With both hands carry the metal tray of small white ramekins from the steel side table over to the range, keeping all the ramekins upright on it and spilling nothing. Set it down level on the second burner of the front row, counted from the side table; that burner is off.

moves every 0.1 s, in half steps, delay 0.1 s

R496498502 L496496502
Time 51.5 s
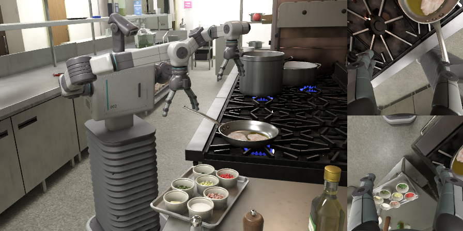C518 R510601572500600500585500553126t500425646i512574647m488574647e414556567 L578587673500600500415500447126t500575645i512426647m488426647e541544758

L496498502
L496502506498498501500
L498508510497494504500
L498514514498492505500
L496524520498488510500e506526513
L493532523495486513500e509536518
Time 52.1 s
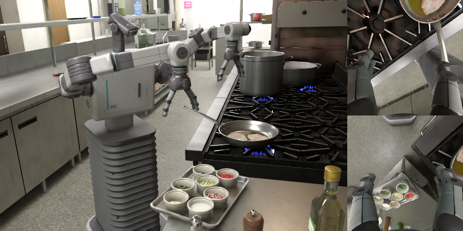C518 R510601573500600500585500553126t500425646i512574647m488574647e414556567 L578591675496600498419496442126t500575645i512426647m488426647e541547761

L493538523494484516500e508542521
L491544522495484518500e508546521
L484552518496484520500e511554519
L479554512496484520500e513558518
L474556506497486521500e517560512
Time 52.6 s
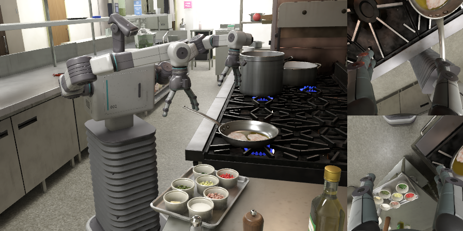C518 R510601573500600500585500553126t500425646i512574647m488574647e414556567 L575602680482598492429481432126t500575645i512426647m488426647e542560767

L469556499498488523500e519560507
L463556493498490523500e521562501
L461552488500492522500e520558500
L459546484500494522500e521552492
L457542480500496520500e520548491
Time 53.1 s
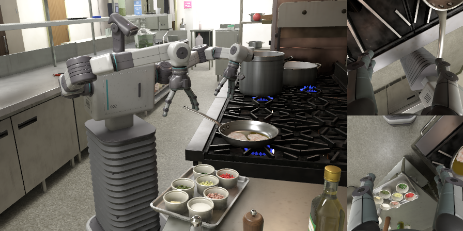C518 R510601573500600500585500553126t500425646i512574647m488574647e414556567 L567617678463592488441467426126t500575645i512426647m488426647e546574769

L459534479501498517500e519542489
L462530480502498514500e518536487
L465522483503500512500e519534484
L470516488502500510500e516524483
L475512490502500508500e512514488
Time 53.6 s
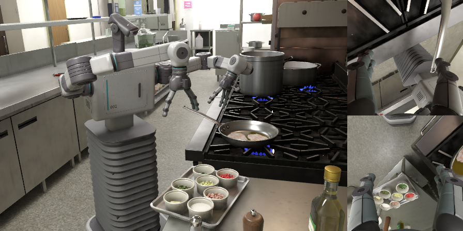C518 R510601573500600500585500553126t500425646i512574647m488574647e414556567 L557625673451586489447460425126t500575645i512426647m488426647e550583766

L481510493503500505500e509510491
L488504494e509512491
R497494499 Le505502496
L496496502
hold
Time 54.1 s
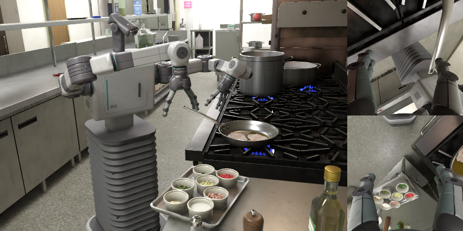C518 R510601572500600500585500553126t500425646i512574647m488574647e415557567 L555627672448585490449460424126t500575645i512426647m488426647e551584765

hold
hold
R496498502
L496496500
L494494501
hold
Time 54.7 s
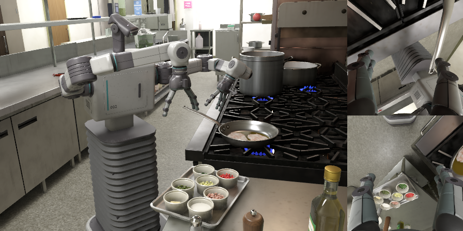C518 R510601573500600500585500553126t500425646i512574647m488574647e415557567 L554627672448585490449459424126t500575645i512426647m488426647e550584765

L496496502
hold
Lt500499500i500501500m500501500
Rt500506500i500494500m500494500 L497500499t500494500i500506500m500506500
Rt500512500i500489500m500489500 L496504500t500489500i500511500m500511500
Ri500489500m500489500 L494514496t500493503i500505502m500505502
Rt500510499i500490499m500490499 L492524493t500500499i500500499m500500499
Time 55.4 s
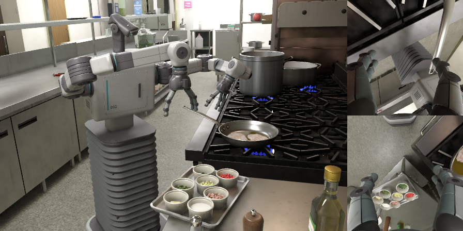C518 R510601573500600500585500553109t500436646i512562647m488562647e415557567 L554629671448585490449460424116t500567647i512434648m488434648e550584765

Rt500507500i500489500m500489500 L489532490t500499499i500502499m500502499
Rt500506500i500489500m500489500 L487538486t500499498i500502499m500502499
Rt500505500i500488500m500488500 L486538484t500497500i500503500m500503500
Rt500506500i500489500m500489500 L485528483500498500500t500492502i500507502m500507502
Rt500507500i500489500m500489500 L480516481500496500500t500483503i500514502m500514502
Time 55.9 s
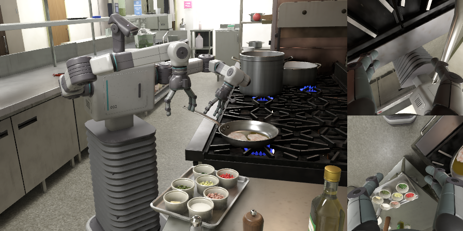C518 R510601572500600500585500553086t500445646i512548647m488548647e414557567 L551638668448585490449460424110t500564646i512437647m488437647e552584763

Rt500508500i500488500m500488500 L476508478500494500500t500499500i500501500m500501500
Rt500509500i500488500m500488500 L474502477500492500500t500495500i500504500m500504500
Rt500509500i500488500m500488500 L475498479500490500500t500509497i500492498m500492498
Rt500509500i500488500m500488500 L478496482499490498500t500507498
Rt500509500i500488500m500488500 L480498485497490499500t500508498
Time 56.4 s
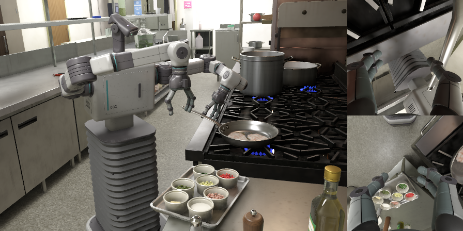C518 R510601573500600500585500553057t500457646i512531647m488531647e414557567 L546639662449585486454460421104t500560646i512439647m488439647e554584761

Rt500511500i500488500m500488500 L480498485498488501500t500506499
Rt500512500i500494500m500494500 L480496485500488500500i500499500m500499500
Rt500512500i500495500m500495500 L481496483500490500500
Rt500513500 L482496484500490500500t500502499
Rt500504499i500495499m500495499 L482496486500492500500
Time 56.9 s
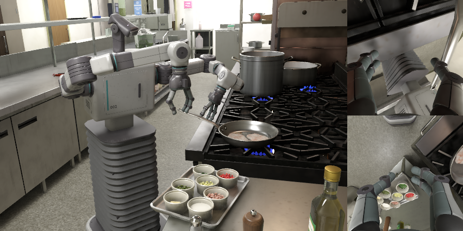C518 R510601572500600500585500553029t500474646i512520647m488520647e414557567 L542640658450585481462459417112t500565645i512437647m488437647e554584761

Rt500510496i500490497m500490497 L487496491500494500500
Rt500502500i500499500m500499500 L493498494500496500500t500499500
Rt500508498i500497499m500497499
Rt500498501i500505501m500505501 Lt500499501
Rt500500501 L496496502t500499501
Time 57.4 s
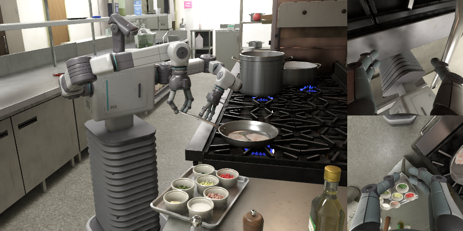C518 R510601573500600500585500553018t500481644i512516646m488516646e415557567 L540640656451585480465459416111t500565645i512437647m488437647e554584761

Ri500504501m500504501
hold
hold
R494496501
R494494501
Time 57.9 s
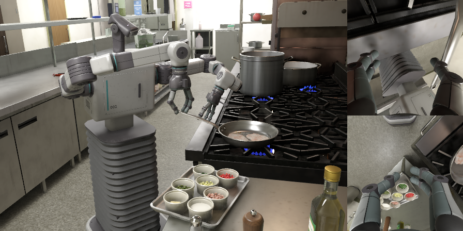C518 R510601572500600500585500553022t500480645i512519647m488519647e414557567 L540639656451585480465459416111t500564646i512437647m488437647e554584761

hold
hold
R496498502
hold
hold
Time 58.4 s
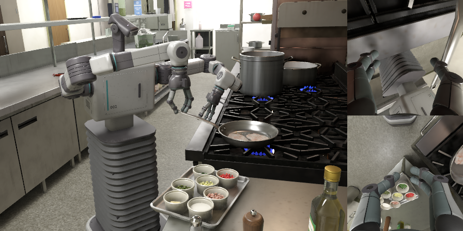C518 R510601573500600500585500553022t500480645i512519647m488519647e414556567 L540639656451585480465459416111t500564646i512437647m488437647e554584761

hold
hold
hold
hold
hold
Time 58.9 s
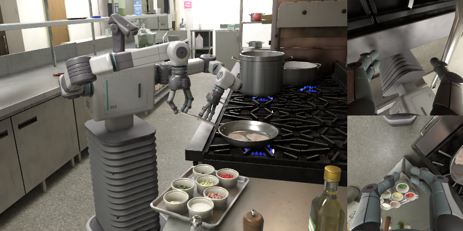C518 R510601573500600500585500553022t500480645i512519647m488519647e414556567 L540639656451585480465459416111t500564646i512437647m488437647e554584761

hold
hold
hold
hold
hold
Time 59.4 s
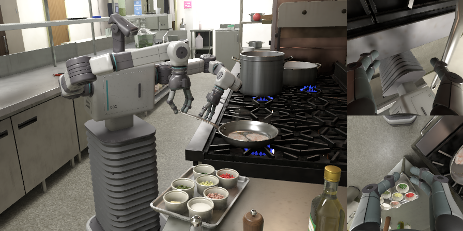C518 R510601573500600500585500553022t500480645i512519647m488519647e414556567 L540639656451585480465459416111t500564646i512437647m488437647e554584761

hold
hold
hold
hold
hold
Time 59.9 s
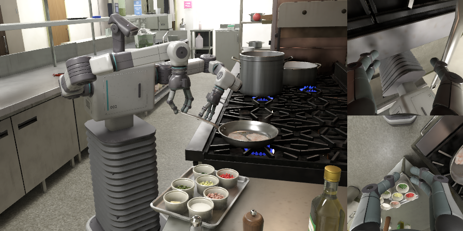C518 R510601573500600500585500553022t500480645i512519647m488519647e414556567 L540639656451585480465459416111t500564646i512437647m488437647e554584761

hold
hold
hold
hold
hold
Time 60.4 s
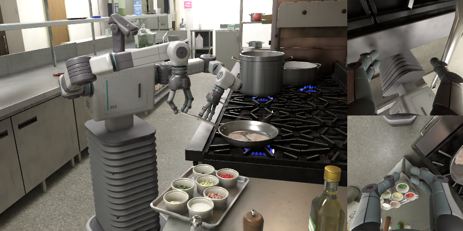C518 R510601573500600500585500553022t500480645i512519647m488519647e414556567 L540639656451585480465459416111t500564646i512437647m488437647e554584761

hold
hold
hold
hold
hold
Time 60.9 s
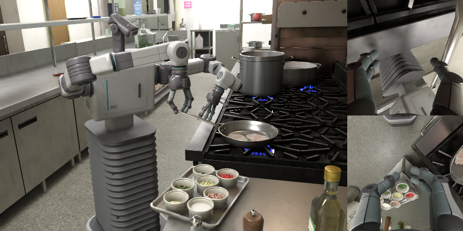C518 R510601573500600500585500553022t500480645i512519647m488519647e414556567 L540639656451585480465459416111t500564646i512437647m488437647e554584761

hold
hold
hold
hold
hold
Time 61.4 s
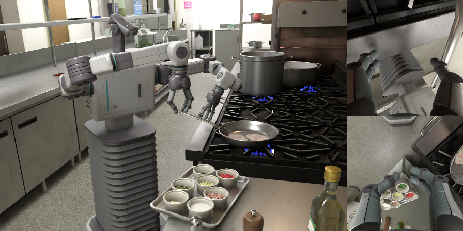C518 R510601573500600500585500553022t500480645i512519647m488519647e414556567 L540639656451585480465459416111t500564646i512437647m488437647e554584761

hold
hold
hold
hold
hold
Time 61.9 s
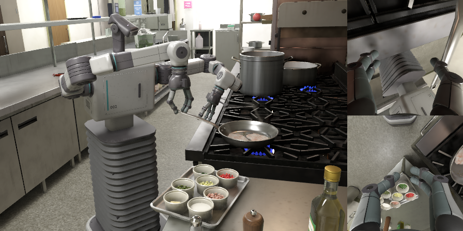C518 R510601573500600500585500553022t500480645i512519647m488519647e414556567 L540639656451585480465459416111t500564646i512437647m488437647e554584761

hold
hold
hold
hold
hold
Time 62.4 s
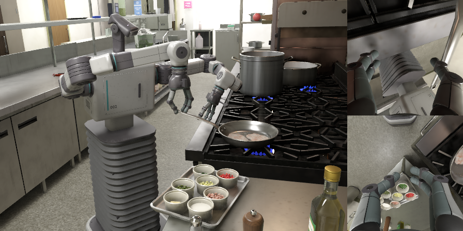C518 R510601573500600500585500553022t500480645i512519647m488519647e414556567 L540639656451585480465459416111t500564646i512437647m488437647e554584761

hold
hold
hold
hold
hold
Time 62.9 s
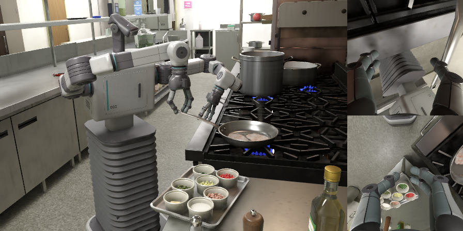C518 R510601573500600500585500553022t500480645i512519647m488519647e414556567 L540639656451585480465459416111t500564646i512437647m488437647e554584761

hold
hold
hold
hold
hold
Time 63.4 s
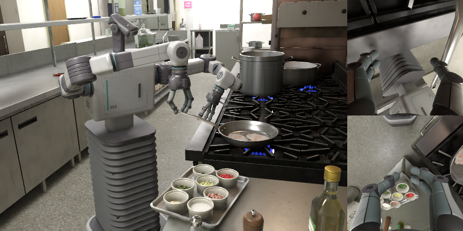C518 R510601573500600500585500553022t500480645i512519647m488519647e414556567 L540639656451585480465459416111t500564646i512437647m488437647e554584761

hold
hold
hold
hold
hold
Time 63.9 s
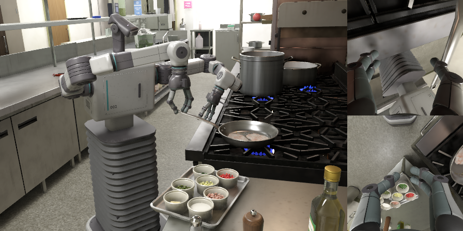C518 R510601573500600500585500553022t500480645i512519647m488519647e414556567 L540639656451585480465459416111t500564646i512437647m488437647e554584761

hold
hold
hold
hold
hold
